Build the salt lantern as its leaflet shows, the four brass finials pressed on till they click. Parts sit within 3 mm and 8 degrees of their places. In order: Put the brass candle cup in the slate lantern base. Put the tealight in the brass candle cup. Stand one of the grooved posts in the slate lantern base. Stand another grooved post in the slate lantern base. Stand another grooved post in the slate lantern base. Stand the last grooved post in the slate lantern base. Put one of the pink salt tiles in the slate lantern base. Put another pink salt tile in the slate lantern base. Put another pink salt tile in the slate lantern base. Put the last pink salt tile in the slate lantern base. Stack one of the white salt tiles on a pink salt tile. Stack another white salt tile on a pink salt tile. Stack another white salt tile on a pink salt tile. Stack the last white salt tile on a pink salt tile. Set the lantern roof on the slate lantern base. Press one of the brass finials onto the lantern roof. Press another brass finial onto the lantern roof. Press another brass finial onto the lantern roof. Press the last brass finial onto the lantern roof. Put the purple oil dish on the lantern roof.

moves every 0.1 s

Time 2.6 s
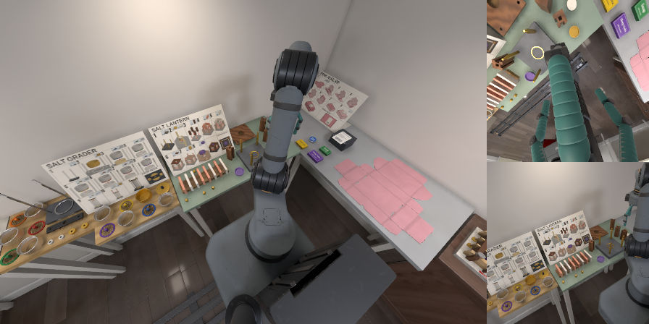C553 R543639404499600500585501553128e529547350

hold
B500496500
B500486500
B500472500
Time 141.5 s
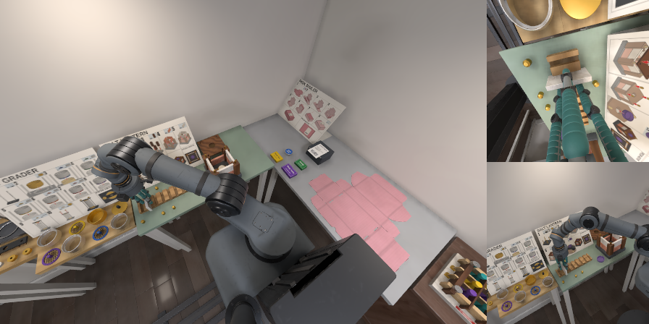C553 R375698332501600500412501548033e421590321

hold
R500500500
R500500500500500500478
hold
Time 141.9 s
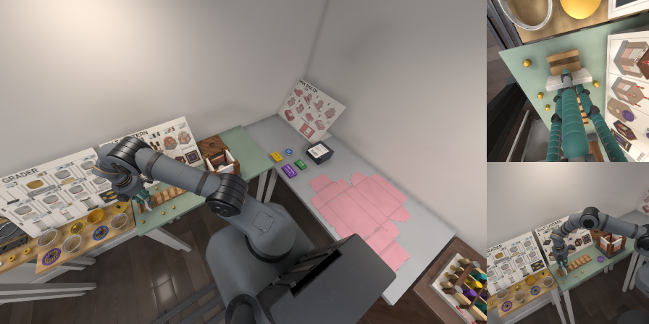C553 R375698333501600500412501548029e421590321

R500500500
hold
hold
hold
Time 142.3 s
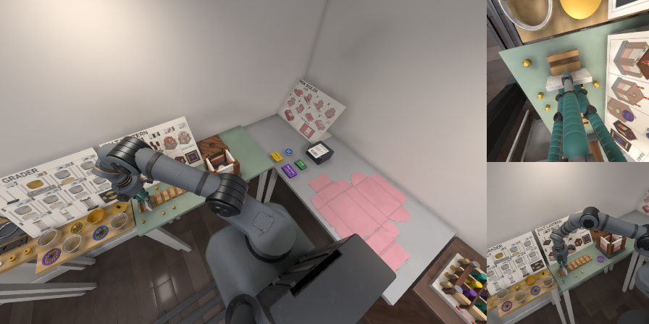C553 R375698333501600500412501548020e421590321

hold
hold
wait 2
R500494500
R501488500
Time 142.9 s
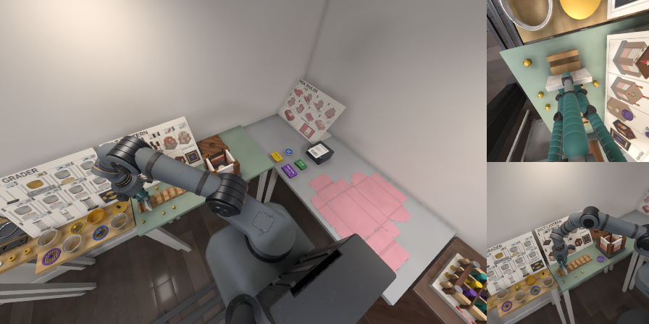C553 R375697332501600500413501548020e421589321

R503481502500501500500
R507476505500504500500
R518472513499508500500
R529471521499512500500
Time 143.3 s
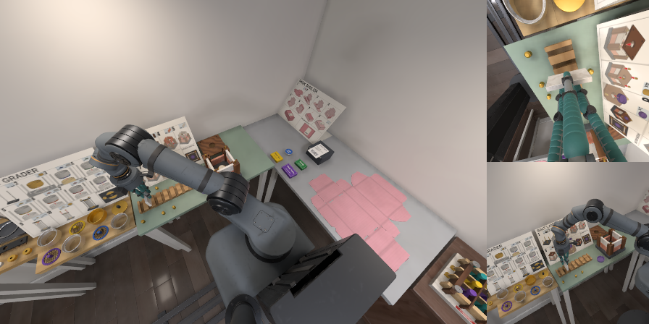C553 R380687337500600500417500556020e426581322

R539470528499517500500
R544469531500521499500
R547470532500524499500
R548472533499526499500
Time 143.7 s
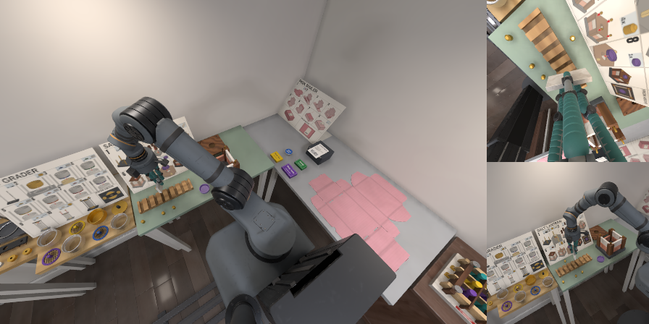C553 R398674350499600500438500579020e440566330

R548473534499528499500
R548474535499529499500
R549475535500530499500
R549477535500530499500
